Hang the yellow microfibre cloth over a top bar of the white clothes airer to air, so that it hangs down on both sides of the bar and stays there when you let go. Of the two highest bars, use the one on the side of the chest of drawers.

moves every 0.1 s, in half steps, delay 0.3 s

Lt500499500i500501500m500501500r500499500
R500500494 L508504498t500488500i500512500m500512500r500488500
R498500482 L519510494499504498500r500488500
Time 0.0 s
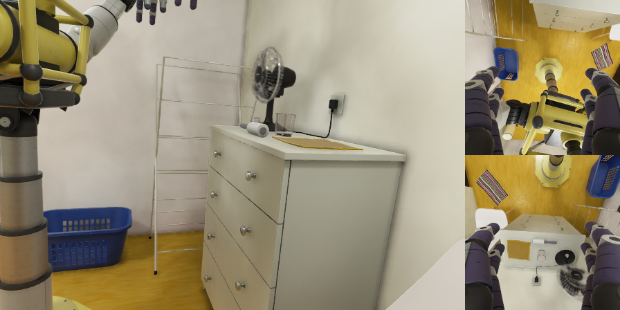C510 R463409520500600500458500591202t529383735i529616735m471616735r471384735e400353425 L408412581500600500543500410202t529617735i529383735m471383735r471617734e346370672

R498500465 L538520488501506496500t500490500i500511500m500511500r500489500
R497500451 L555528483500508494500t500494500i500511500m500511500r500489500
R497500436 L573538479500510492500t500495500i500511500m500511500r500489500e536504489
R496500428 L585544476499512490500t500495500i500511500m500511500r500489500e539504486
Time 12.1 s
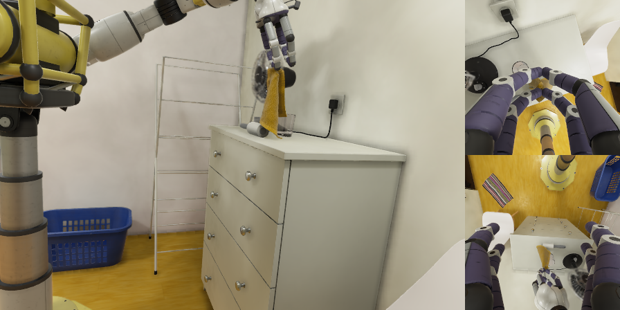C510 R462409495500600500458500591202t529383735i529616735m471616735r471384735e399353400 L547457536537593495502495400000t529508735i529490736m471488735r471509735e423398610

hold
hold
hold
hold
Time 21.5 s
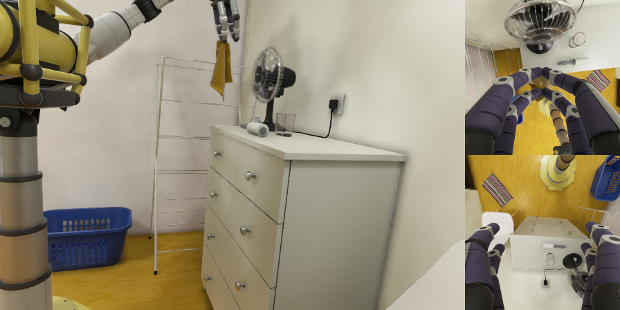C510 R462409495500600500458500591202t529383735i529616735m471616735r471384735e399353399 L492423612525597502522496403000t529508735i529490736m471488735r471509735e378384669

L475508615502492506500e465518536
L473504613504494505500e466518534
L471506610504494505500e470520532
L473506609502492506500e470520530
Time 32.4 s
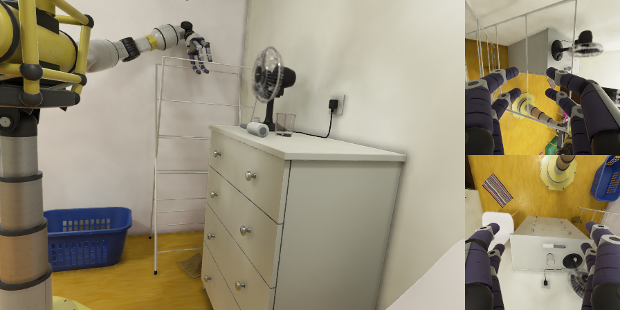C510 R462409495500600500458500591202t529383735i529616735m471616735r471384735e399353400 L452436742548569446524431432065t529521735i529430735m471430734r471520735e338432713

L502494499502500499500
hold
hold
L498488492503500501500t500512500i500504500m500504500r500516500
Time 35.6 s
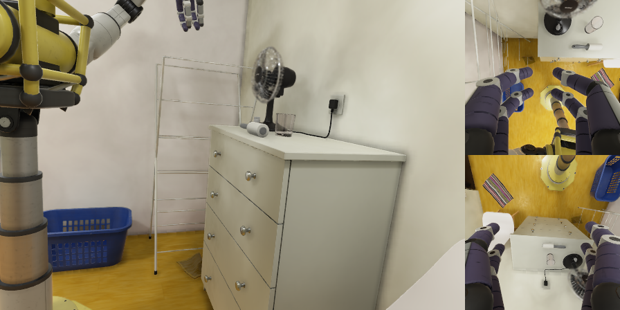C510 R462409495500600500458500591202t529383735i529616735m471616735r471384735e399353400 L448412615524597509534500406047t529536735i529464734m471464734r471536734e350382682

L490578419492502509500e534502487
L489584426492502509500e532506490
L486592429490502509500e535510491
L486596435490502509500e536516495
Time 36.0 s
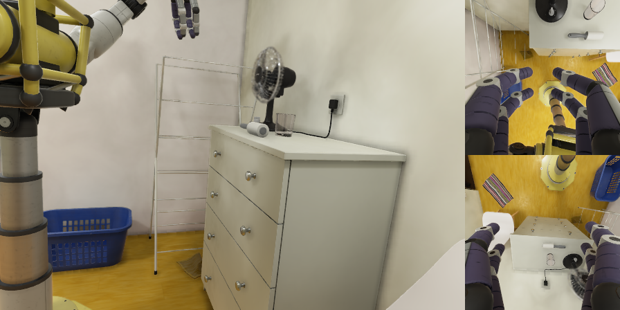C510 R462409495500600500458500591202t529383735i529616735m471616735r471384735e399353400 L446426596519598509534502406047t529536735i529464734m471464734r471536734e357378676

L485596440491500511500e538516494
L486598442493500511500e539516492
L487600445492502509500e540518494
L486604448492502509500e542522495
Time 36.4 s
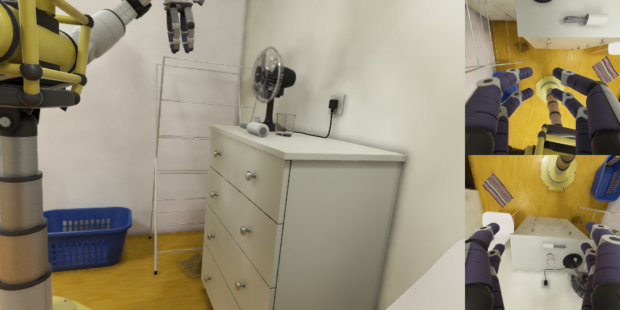C510 R462409495500600500458500591202t529383735i529616735m471616735r471384735e399353400 L442446581513599507534502406047t529536735i529464734m471464734r471536734e364378672

L485604452492500509500e542524495
L486604456492500509500e544526495
L487606460492502509500e544530495
L486606462494502506500e544530493
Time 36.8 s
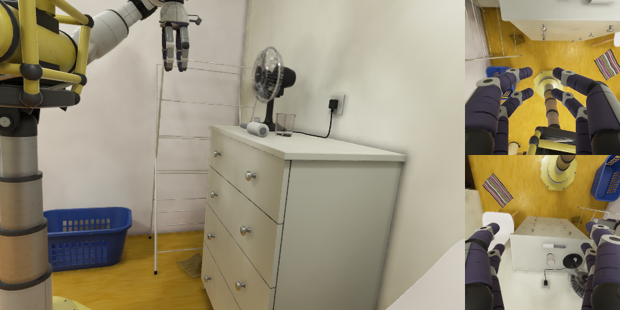C510 R462409495500600500458500591202t529383735i529616735m471616735r471384735e399353400 L439467570507600504534502406047t529536735i529464734m471464734r471536734e373380668

L487610466495500504500e544530493
R500500500 L488608468e543528491
L487612473496500499500e543528489
L487614477497500497500e541526485
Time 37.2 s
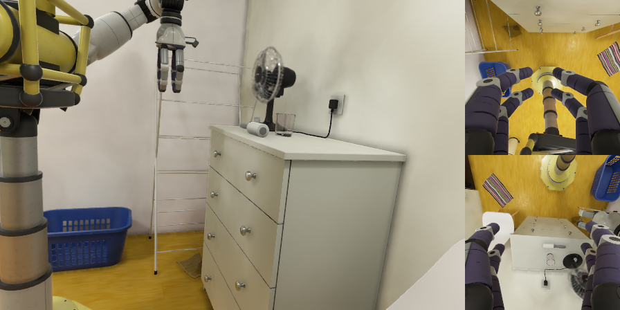C510 R462409495500600500458500591202t529383735i529616735m471616735r471384735e399353400 L436489561501600503533502406047t529536735i529464734m471464734r471536734e383385664

L487612479e543528482
L488612483497500497500e545530482
L490612487496500495500e544532480
L488614489e545536477
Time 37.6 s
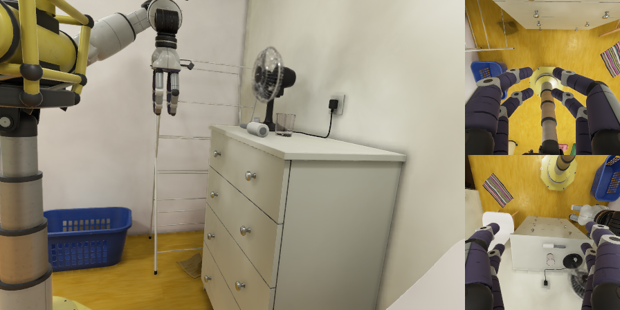C510 R462409495500600500458500591202t529383735i529616735m471616735r471384735e399353400 L433513556501600503534502406047t529536735i529464734m471464734r471536734e393389659

L487614493498502494500e547540477
L488616495e550544472
L491614497499500496500e549546470
L491612497499500496500e551552469
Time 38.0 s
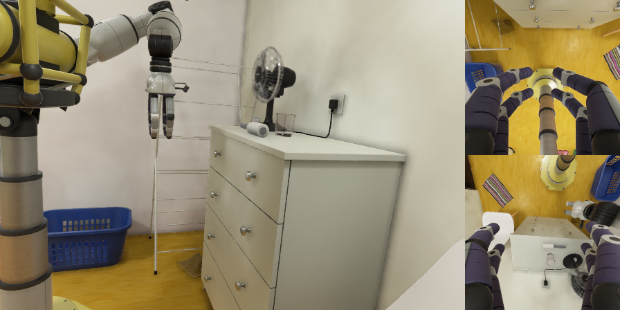C510 R461409495500600500458500591202t529383735i529616735m471616735r471384735e399353400 L430537553503600503534501406047t529536735i529464734m471464734r471536734e404395653

L488616495e554560466
L490612495498500494500e553564467
L491610497
L491596497e541598504
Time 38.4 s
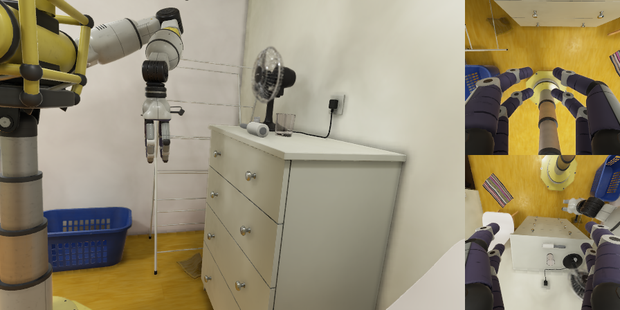C510 R462409495500600500458500591202t529383735i529616735m471616735r471384735e399353400 L428561552505600503533502406047t529536735i529464734m471464734r471536734e415405645

L493580498499500496500e532616528
L496556499e518598532
L497534499e508566525
L499518498e502534514
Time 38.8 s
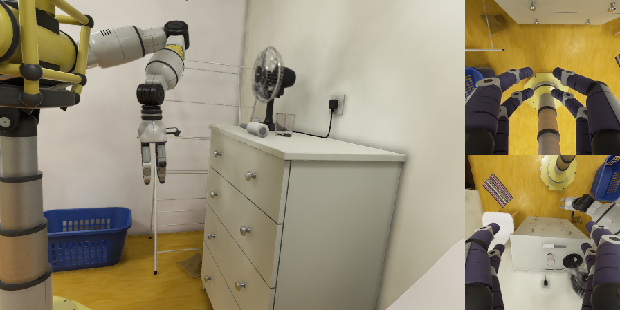C510 R462409495500600500458500591202t529383735i529616735m471616735r471384735e399353400 L426580551506600503534501406047t529536735i529464734m471464734r471536734e426422640

Le500512506
hold
hold
hold
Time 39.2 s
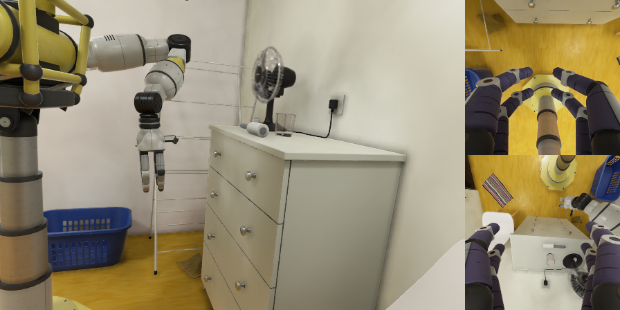C510 R462409495500600500458500591202t529383735i529616735m471616735r471384735e399353400 L425589551508600503534500406047t529536735i529464734m471464734r471536734e429436644

R500506500e508510498 L501506502e497526516
R500516500e518526492 L501516502e496562533
R501528502e522542491 L500528500e493586538
R501538502e523554493 L500540500e492598536
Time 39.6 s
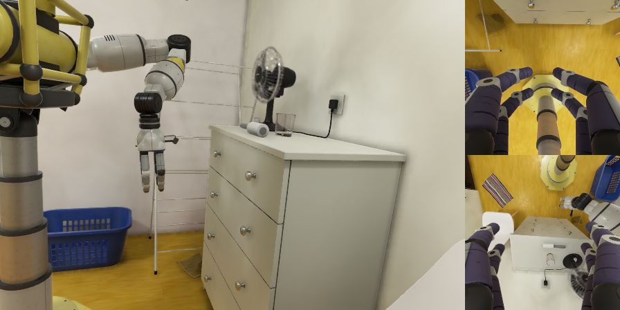C510 R462409495500600500458500591202t529383735i529616735m471616735r471384735e399353400 L425589551508600503533500406047t529536735i529464734m471464734r471536734e428437644

R502548499e523560493 L500548500e493602531
R502554499e524562488 L500556500e492610528
R500554500e522560489 L500556500e493602523
R500552500e518556492 L500552500e493590519
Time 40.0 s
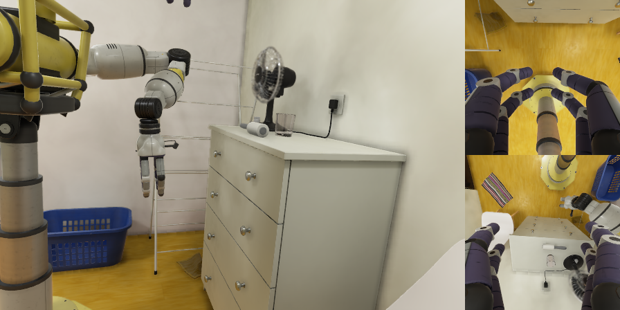C510 R462415495500600500458500591202t529383735i529616735m471616735r471384735e402361398 L425595551508600503534500406047t529536735i529464734m471464734r471536734e427452651

R498542501e514552498 L500544500e494576514
R500540500e512550498 L500542500e494572514
R502544499e512550498 L500544500e493572513
R502544499e512550498 L500542500e495570512
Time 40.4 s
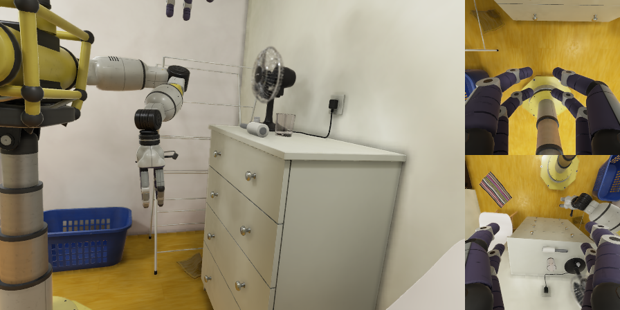C510 R462427495500600500458500591202t529383735i529616735m471616735r471384735e407373396 L425606551507600503534500406047t529536735i529464734m471464734r471536734e426473656

R500542500e512550498 L500542500e495570510
R498540501e514550498 L500542500e495572510
R500540500e512550498 L498542501e495568510
R502546499e514552498 L500546500e495574510
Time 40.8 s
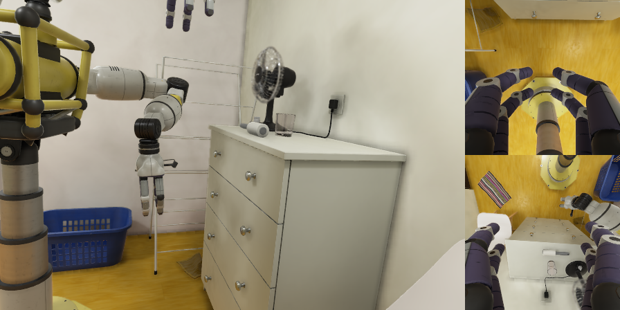C510 R462436495500600500458500591202t529383735i529616735m471616735r471384735e409384395 L425615551508600503534500406047t529536735i529464734m471464734r471536734e425488659

R500544500e514552498 L499544498e495574510
R500544500e514552498 L500544500e494574508
R500542500e515552500 L500542500e495574510
R500540500e515552500 L500542500e494576508
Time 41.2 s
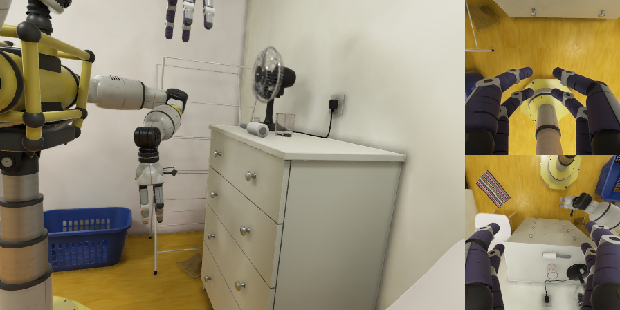C510 R462445495500600500458500591202t529383735i529616735m471616735r471384735e411394394 L425625551508600503534500406047t529536735i529464734m471464734r471536734e423503661

R500542500e516554499 L500542500e492580509
R500540500e519556500 L498542501e493584511
R500532500e518554503 L500532500e492578509
R498518501e516540503 L500518500e492566509
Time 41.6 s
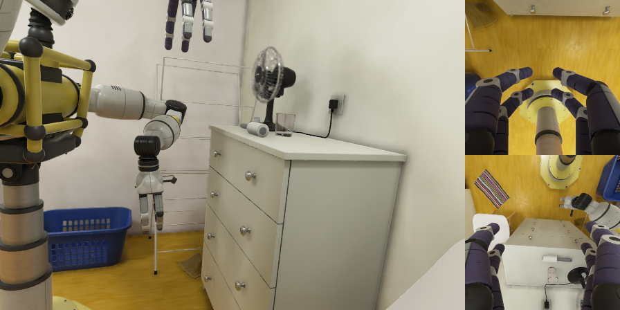C510 R462453495500600500458500591202t529383735i529616735m471616735r471384735e414405394 L425633551508600503534500406047t529536735i529464734m471464734r471536734e422518663

Re513520502 Le491542505
hold
hold
L500504500
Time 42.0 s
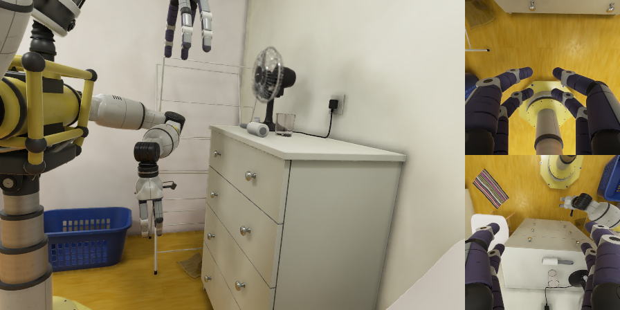C510 R462459495500600500458500591202t529383735i529616735m471616735r471384735e417416394 L425639551508600503534500406047t529536735i529464734m471464734r471536734e420534665

hold
hold
Le490530503
Le483554505
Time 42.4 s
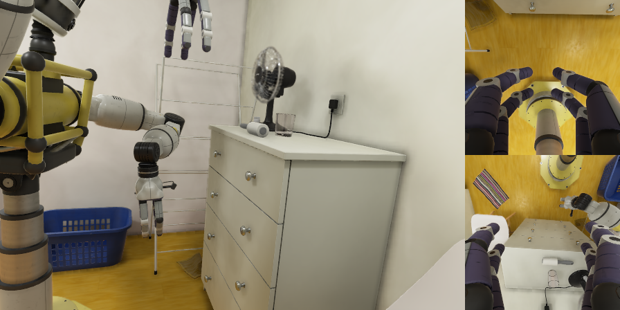C510 R462459495500600500458500591202t529383735i529616735m471616735r471384735e418416394 L425639551508600503534500406047t529536735i529464734m471464734r471536734e420536665

Le478564505
Le478562503
Le477562501
Le477564499
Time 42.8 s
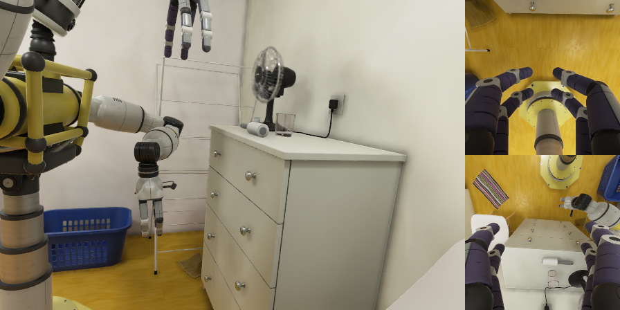C510 R462459495500600500458500591202t529383735i529616735m471616735r471384735e418416394 L425639551507600503534500406047t529536735i529464734m471464734r471536734e418541666

Le476560497
Le475560495
Le476560491
Le476560491
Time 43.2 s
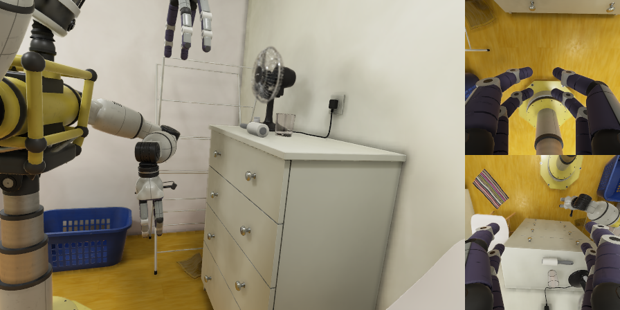C510 R462459495500600500458500591202t529383735i529616735m471616735r471384735e418416394 L425639551507600503534500406047t529536735i529464734m471464734r471536734e413554667

Le476558489
L500502500501500497500e475558487
Le474556485
Le474558483
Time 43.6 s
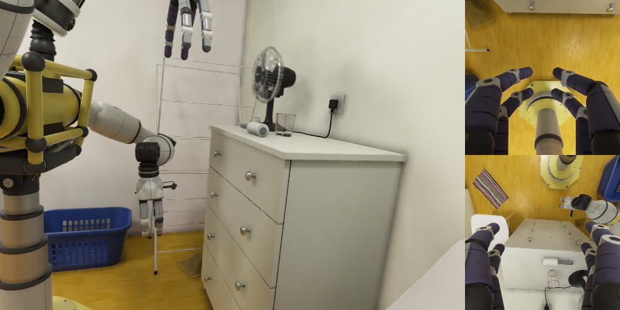C510 R462459495500600500458500591202t529383735i529616735m471616735r471384735e418416394 L425639551507600502534500406047t529536735i529464734m471464734r471536734e408566666

Le473556481
Le473556479
Le474554477
Le479546479
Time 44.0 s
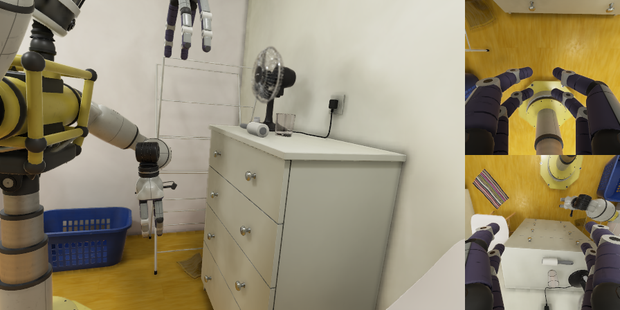C510 R462459495500600500458500591202t529383735i529616735m471616735r471384735e418416394 L426639551507600502533500406047t529536735i529464734m471464734r471536734e402578664

hold
hold
hold
hold
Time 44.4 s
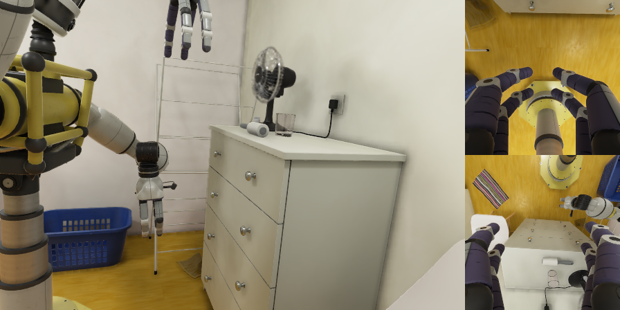C510 R462459495500600500458500591202t529383735i529616735m471616735r471384735e418417394 L425639551508600502534500406047t529536735i529464734m471464734r471536734e396589660

hold
L498506507500496500500e495494510
L498514515498490501500e490486522
L500526527496482501500e485476540
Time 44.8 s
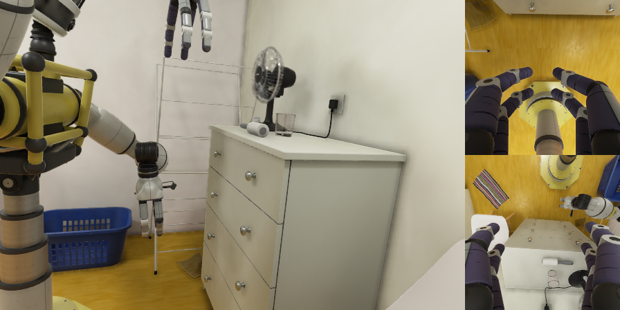C510 R462459495500600500458500591202t529383735i529616735m471616735r471384735e418417394 L426639551508600503534500406047t529536735i529464734m471464734r471536734e396589659

L499536538496476501500e479468555
L498546549495472504500e467468563
L497550558495468504500e448482562
R500500500 L496556562495464504500
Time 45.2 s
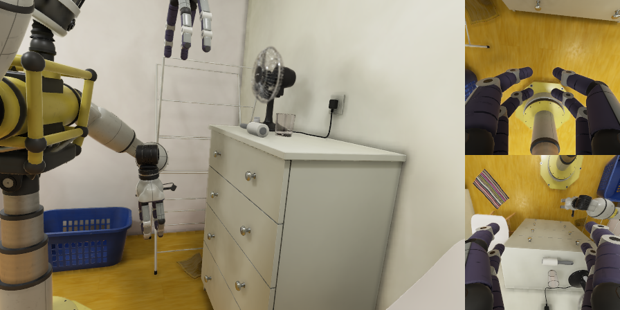C510 R462459495500600500458500591202t529383735i529616735m471616735r471384735e418416394 L425643555508600503542499409047t529536735i529464734m471464734r471536734e395587664

L498554559494464502500
L498556561494464502500
L498556561494466502500
L496556562496466501500
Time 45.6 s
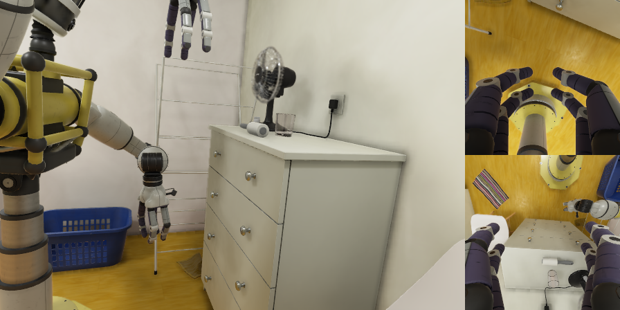C510 R462459495500600500458500591202t529383735i529616735m471616735r471384735e418416394 L425654567505600501563498422047t529536735i529464734m471464734r471536734e385583675

L496556560496464501500
L496556560496464501500
L500554559496464501500
L498554559496464501500e433502527
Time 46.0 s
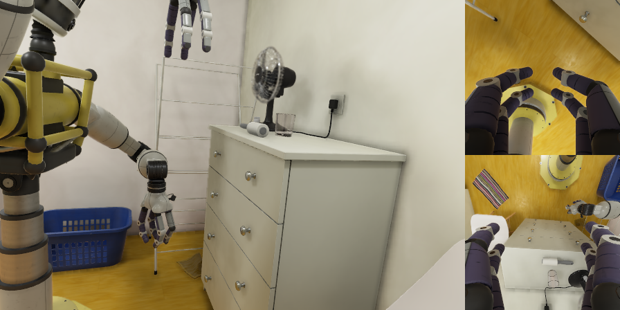C510 R462459495500600500458500591202t529383735i529616735m471616735r471384735e418416394 L424666579502600499581497441047t529536735i529464734m471464734r471536734e371584685

L498554559496466501500e434502525
L496556560496466501500
L498556561496464499500
L502554560496464499500
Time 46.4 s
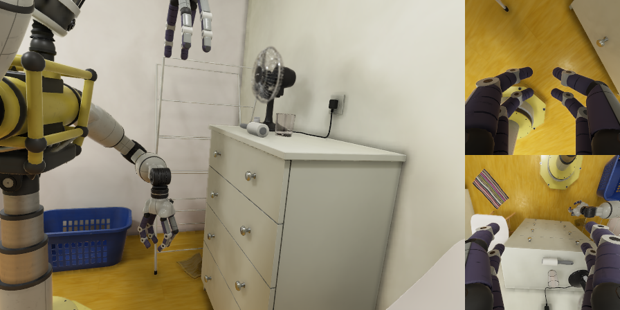C510 R462459495500600500458500591202t529383735i529616735m471616735r471384735e418416394 L424677591501600496593498465047t529536735i529464734m471464734r471536734e358584691

L505554561496464501500
L510550560496466501500
L515550562496466499500
L520548559496468499500
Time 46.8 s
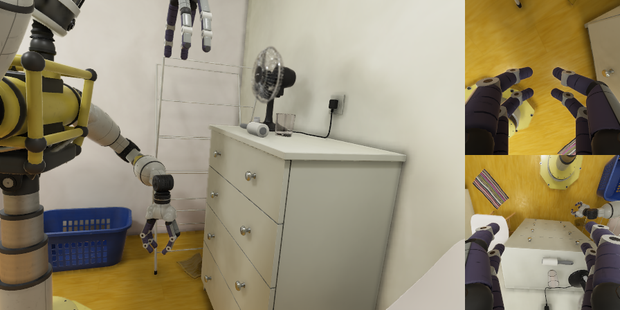C510 R462459495500600500458500591202t529383735i529616735m471616735r471384735e418416394 L424689604501600492600499490047t529536735i529464734m471464734r471536734e347583696

L524546557496470499500
L531544558497472497500
L537540558496474495500
L541538556498476494500
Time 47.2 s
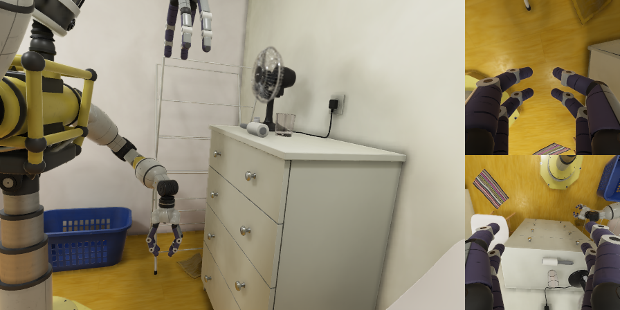C510 R462459495500600500458500591202t529383735i529616735m471616735r471384735e418416394 L427700616501599489599501515047t529536735i529464734m471464734r471536734e341582698

L547534557498476494500
L552532553496476495500
L556530552496476495500
L557526549498478494500
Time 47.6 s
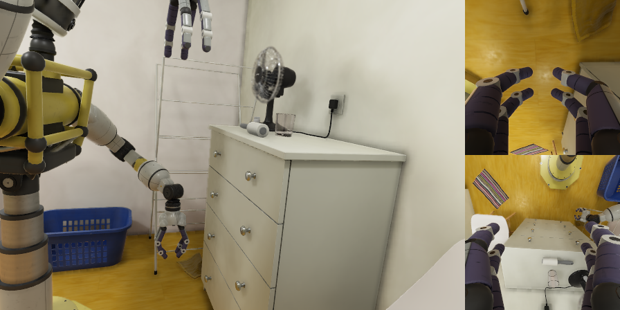C510 R462459495500600500458500591202t529383735i529616735m471616735r471384735e418416394 L435708628504599487594500533047t529536735i529464734m471464734r471536734e338582698

L559524547498478494500
L560524546498476494500
L559526549498476494500
L560524546498476494500e522514485
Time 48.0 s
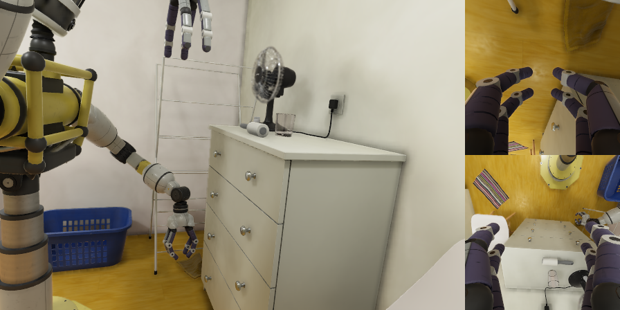C510 R462459495500600500458500591202t529383735i529616735m471616735r471384735e418416394 L447714639508598484587500549047t529536735i529464734m471464734r471536734e340585696

L561524548499476496500
L555522542499480496500
L550522539500482494500
L538516528501484496500
